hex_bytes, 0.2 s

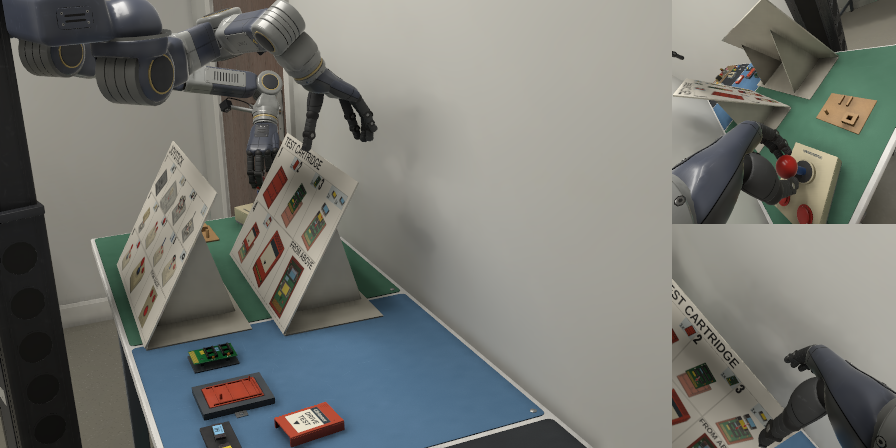R -17 344 1421, 0 100 0, 80 0 60, 96, tips 15 -12 123, 21 106 124, 4 106 125, -13 107 122, -28 104 102. L -208 555 1892, 0 100 0, 8 0 100, 32, tips 15 -22 125, 24 -68 126, 6 -70 126, -10 -42 56, -22 -42 51. Base. Camera 666, -1 34 94, 100 4 0

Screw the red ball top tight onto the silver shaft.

8008008008008008000008008008008008008008008008008008008008008008008037FB7FC7FB8033DB92D8008167FF7FF7C47FF8007D07FE80281D827800800800800800800
